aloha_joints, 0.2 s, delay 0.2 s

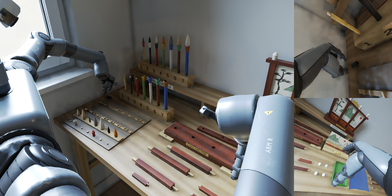R joints 40 93 -31 112 -103 63 -144, 538 -279 262, 0 0 -100, 100 0 0, 96, tips 17 -13 122, 29 106 123, 6 107 125, -18 107 121. L joints 61 88 -96 63 -119 39 -129, 510 696 60, -21 34 -92, -77 -64 -7, 12, tips 17 -26 124, 25 -66 125, 6 -44 75, -13 -40 66. Torso joints 649. Base. Camera 113 -542 711, 41 77 -49, 87 -49 -5
[1.059, 1.534, -1.667, 1.106, -2.080, 0.681, -2.244, 0.12, 0.017, -0.026, 0.124, 0.025, -0.066, 0.125, 0.006, -0.044, 0.075, -0.013, -0.040, 0.066, 0.696, 1.617, -0.543, 1.954, -1.795, 1.102, -2.510, 1.00, 0.017, -0.013, 0.122, 0.029, 0.106, 0.123, 0.006, 0.107, 0.125, -0.018, 0.107, 0.121, 0.649, 0.000, 0.000, 0.000]

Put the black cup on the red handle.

[1.051, 1.526, -1.668, 1.093, -2.080, 0.670, -2.242, 0.13, 0.017, -0.026, 0.124, 0.025, -0.066, 0.125, 0.006, -0.044, 0.075, -0.013, -0.040, 0.067, 0.696, 1.617, -0.543, 1.954, -1.795, 1.103, -2.510, 1.00, 0.017, -0.013, 0.122, 0.029, 0.106, 0.124, 0.006, 0.107, 0.125, -0.018, 0.107, 0.121, 0.649, 0.000, 0.000, 0.000]
